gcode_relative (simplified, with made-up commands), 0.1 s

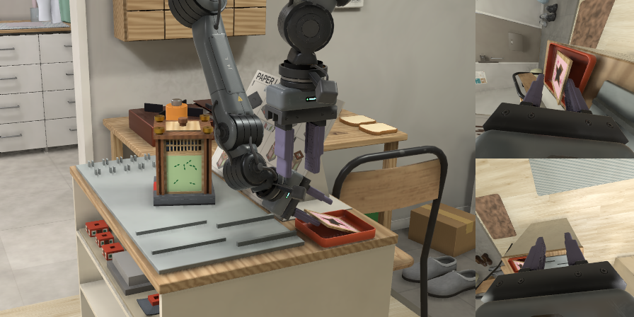R 270 -270 1043, 0 0 -100, -100 -2 0, 39. L 508 29 821, 85 0 -53, -53 0 -85, 42. Base. Camera -232 -1092 1362, 42 86 -31, 90 -43 2

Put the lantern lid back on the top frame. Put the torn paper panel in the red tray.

T2 G91 G1 X-7.8 Y0.0 Z5.4
